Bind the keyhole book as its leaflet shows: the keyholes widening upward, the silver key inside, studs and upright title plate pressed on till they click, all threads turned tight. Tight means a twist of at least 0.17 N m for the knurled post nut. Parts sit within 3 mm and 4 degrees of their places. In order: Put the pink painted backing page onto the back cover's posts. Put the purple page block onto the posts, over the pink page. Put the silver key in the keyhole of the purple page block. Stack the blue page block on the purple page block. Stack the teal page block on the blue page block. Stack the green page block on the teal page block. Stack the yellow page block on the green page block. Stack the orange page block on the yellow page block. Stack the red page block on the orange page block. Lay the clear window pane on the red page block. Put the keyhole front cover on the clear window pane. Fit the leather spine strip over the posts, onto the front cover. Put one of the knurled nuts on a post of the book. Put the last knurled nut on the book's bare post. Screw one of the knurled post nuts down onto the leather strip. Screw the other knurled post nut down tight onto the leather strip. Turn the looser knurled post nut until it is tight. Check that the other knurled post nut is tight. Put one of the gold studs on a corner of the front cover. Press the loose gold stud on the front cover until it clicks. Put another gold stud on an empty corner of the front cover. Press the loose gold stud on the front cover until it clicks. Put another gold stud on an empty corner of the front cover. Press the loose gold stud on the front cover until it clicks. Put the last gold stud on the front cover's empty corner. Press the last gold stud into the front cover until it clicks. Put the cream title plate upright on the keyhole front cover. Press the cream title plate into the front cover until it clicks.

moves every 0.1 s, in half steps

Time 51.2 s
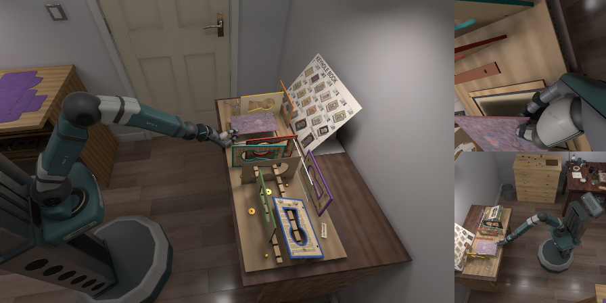C550 R508682425585497553509599492000t516539624i525553625m507553626e398601370

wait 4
Rt501510496i498495498m499496498
Rt501500500i500499500m500499500
Rt500498500i500502500m500502500
Rt500497500i500504500m500505500
R500500502t499492499i501510499m500511499
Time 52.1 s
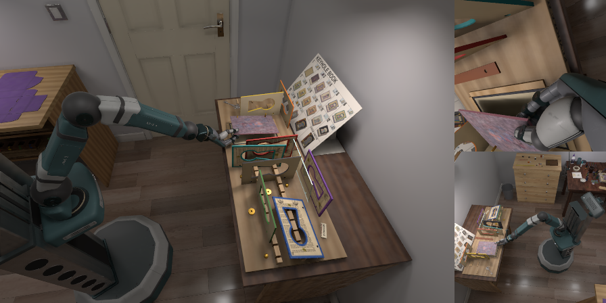C550 R508681425584497553509599492004t517536624i525555626m507555626e398601370

Rt499492500i501511500
Rt499496500i500508499m500505500
Ri498502500
R500500500497500503500i499499500
R502502500496500509500
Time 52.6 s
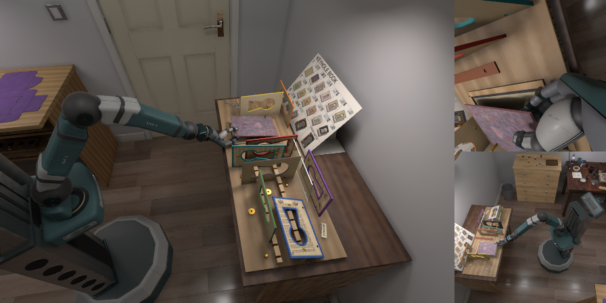C550 R508682425584498554508599491020t515530624i524565625m507564625e398601371

R503502503492500515500i500498500
R503504503489500522500
R503506503486500525500
R503506503485500527500
R505506503485500527500
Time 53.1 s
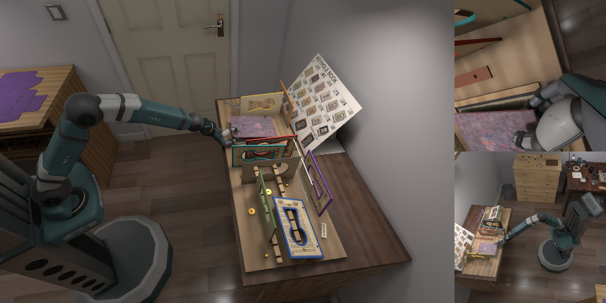C550 R509684426583520553488598481019t515530624i524563625m507564625e399602371

R505506503485500527500
R505506503488500526500
R507506504488500526500
R505506503488500526500i499500500
R505506503488500524500
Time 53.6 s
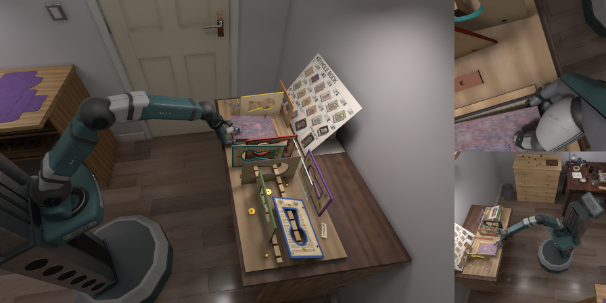C550 R510686427574546549465589469019t515530624i524563625m507564625e405609374

R498504500490500518500
R487500493
R478498487497500503500i501500500
R474496481
R474498481
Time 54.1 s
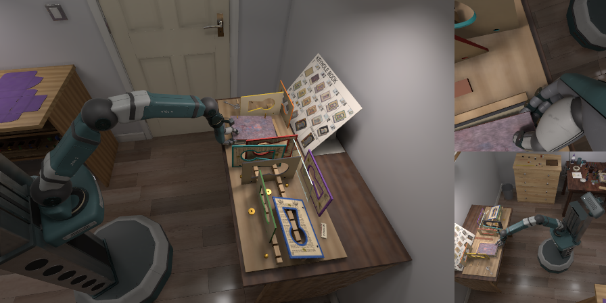C550 R506687424570555546458584465019t515530624i524564625m507564625e405609374

R474498481
R478498487500502500500
hold
hold
hold
